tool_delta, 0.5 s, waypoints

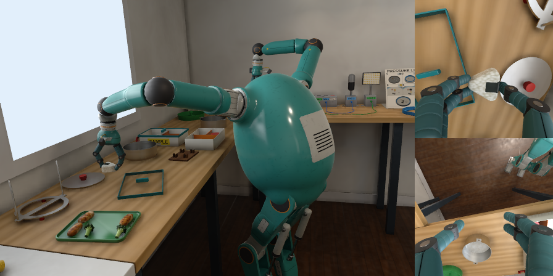R 269 263 1977, -7 100 4, -44 0 -90, 70, tips 0 -44 146, 12 43 147, -12 43 147. L -414 421 1266, -11 99 3, -98 -11 13, 44, tips 0 32 145, 12 -31 147, -12 -26 146. Base. Camera 507, -2 26 97, 100 7 0

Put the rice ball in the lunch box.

R500500500500500500501t500500500i500500500m500500500 L377496495493501585485t500495499i500504499m500502499
